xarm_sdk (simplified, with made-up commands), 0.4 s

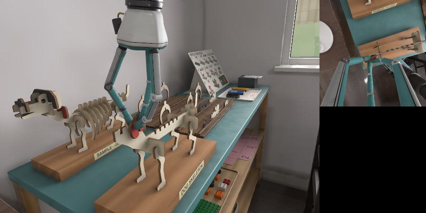R 537 65 193, 13 -12 -98, -97 -23 -10, 7, tips 0 -12 200, -3 2 196, -13 -5 198. Base. Camera 471 459 342, 6 -95 -29, -100 -4 -5
arm.set_servo_cartesian([537.3, 64.7, 192.9, -173.9, -8.3, -77.5])
arm.set_gripper_position(34)
arm.move_thumb(0.0, -12.3, 200.2)
arm.move_index(-3.1, 2.3, 196.1)
arm.move_middle(-12.6, -4.5, 198.4)
base.move(0.0, 0.0, 0.0)

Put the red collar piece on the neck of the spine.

arm.set_servo_cartesian([538.5, 64.3, 192.9, -179.1, -11.8, -64.6])
arm.set_gripper_position(24)
arm.move_thumb(0.0, 3.5, 194.7)
arm.move_index(-2.1, -6.9, 194.9)
arm.move_middle(-7.1, -12.8, 194.7)
base.move(0.0, 0.1, 0.0)
